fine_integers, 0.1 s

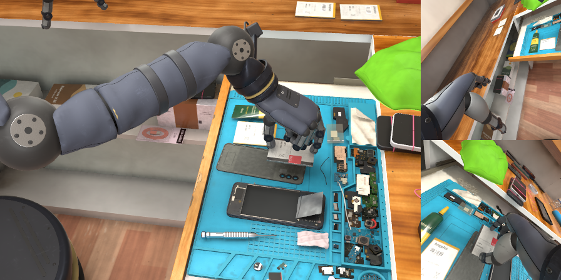R 624 -501 724, 0 1 -100, 67 -74 0, 40, tips 16 9 125, 16 82 126, 6 45 63, -10 43 56, -22 41 51. L 435 -73 866, 0 0 -100, -100 0 0, 96, tips 15 12 123, 21 -106 124, 4 -106 125, -13 -107 122, -28 -104 102. Camera 177 -951 1338, 38 62 -69, 82 -57 -6
62371,-50086,72376,-29291,-11211,-50,3969,1570,873,12461,1600,8216,12568,632,4469,6283,-997,4317,5592,-2150,4123,5110,43506,-7272,86611,-22216,22201,11,9600,1506,1197,12309,2111,-10564,12424,399,-10618,12530,-1255,-10691,12154,-2815,-10436,10223

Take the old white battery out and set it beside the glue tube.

66468,-47735,71749,-29332,-11234,-97,2455,1612,2192,12444,1675,6785,12430,633,4471,6275,-1010,4347,5565,-2100,4060,5134,43485,-7268,86618,-22220,22210,4,9600,1506,1197,12309,2111,-10564,12424,399,-10617,12530,-1255,-10692,12153,-2815,-10436,10223
